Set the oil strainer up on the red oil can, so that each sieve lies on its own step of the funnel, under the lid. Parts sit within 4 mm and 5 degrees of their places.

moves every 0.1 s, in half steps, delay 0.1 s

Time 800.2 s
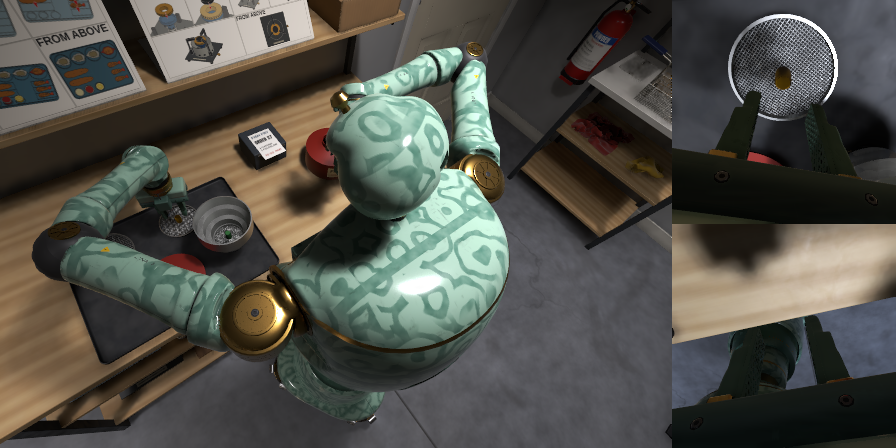C560 R526674394500600500580500560036e590612427 L410712371500600500596500528040e412628304

L493542513
L497538506
L499530503
L500518500
hold
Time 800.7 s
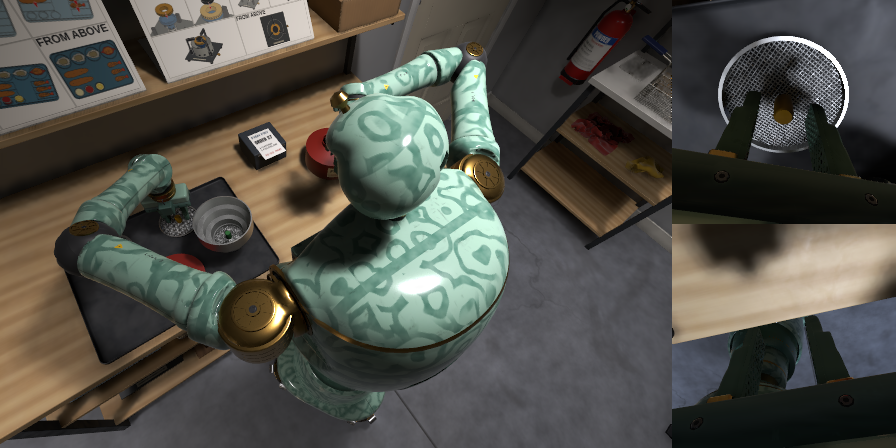C560 R525674394500600500580500560036e590612427 L409722373500600500596500528040e414635309

hold
L500498500500500500460
hold
hold
hold
hold
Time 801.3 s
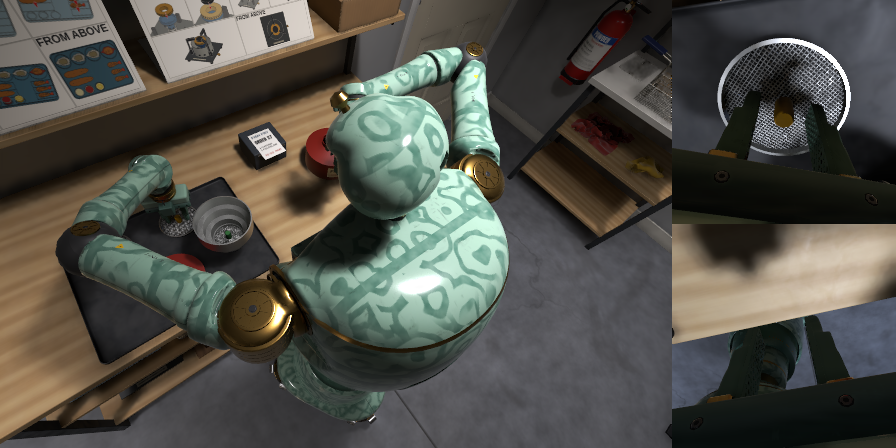C560 R525674395500600500580500560036e590612427 L408722373500600500596500528040e414636309

hold
hold
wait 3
L502482499
L501460497
L499432498
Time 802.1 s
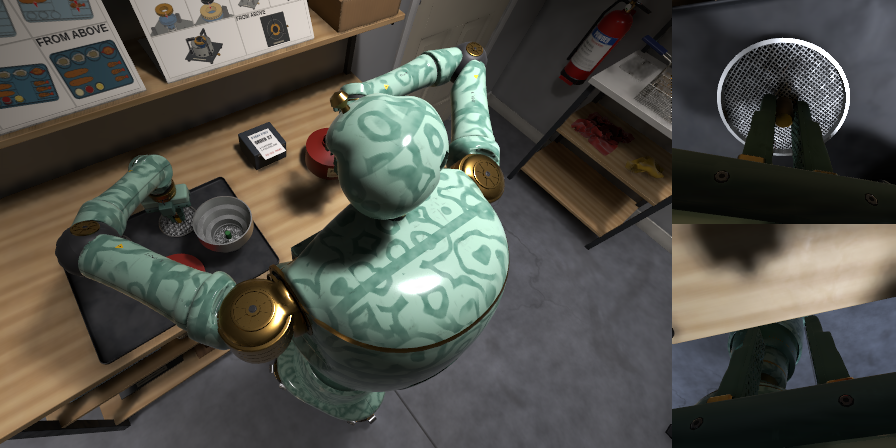C560 R525674395500600500580500560036e590612427 L409721373500600500596500528015e414635309

L501412497
L502396499e495438487
L503392496
L519394493
L539406484
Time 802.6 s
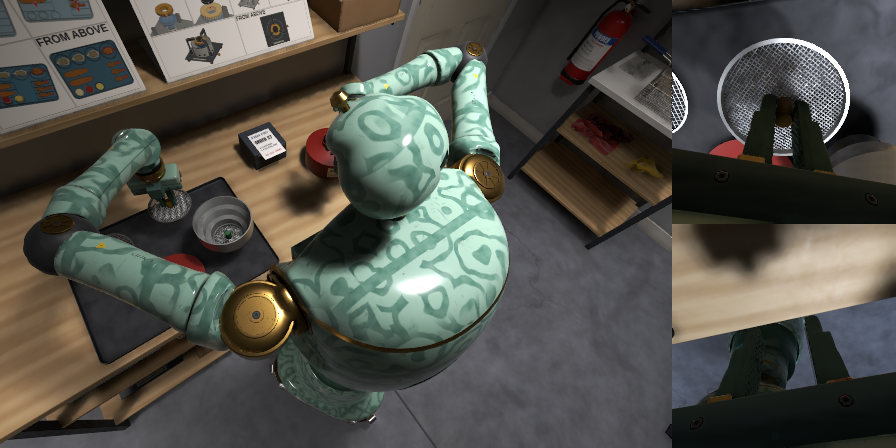C560 R525674395500600500580500560036e590612427 L409698373500600500596500528015e412622304

L567436472
L590470465
L600494462
L601506461
L600510462
